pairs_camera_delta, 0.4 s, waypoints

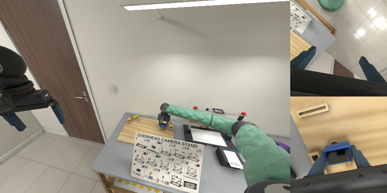R 177 281 954, 0 86 50, -98 -11 19, 59. L -370 97 349, 0 87 50, -96 14 -25, 110. Base. Camera 797, 0 -86 -50

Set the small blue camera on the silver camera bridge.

R: position x=+25 y=-140 z=-88 rotation rx=-0.1 ry=-0.1 rz=+0.1 grip=-10 | L: position x=+0 y=+0 z=-1 rotation rx=+0.0 ry=+0.0 rz=+0.0
